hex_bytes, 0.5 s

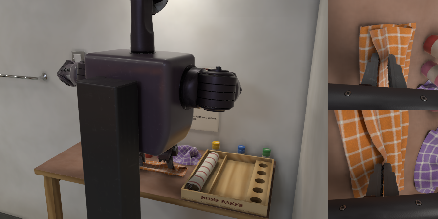R 27 645 1309, 14 93 35, 33 -37 87, 2. L -105 645 1345, 14 93 35, 34 -37 87, 14. Base. Camera 672, 0 28 96, 100 0 0

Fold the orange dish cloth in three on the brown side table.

800800800800800800BA0800800800800800800BA7800800800
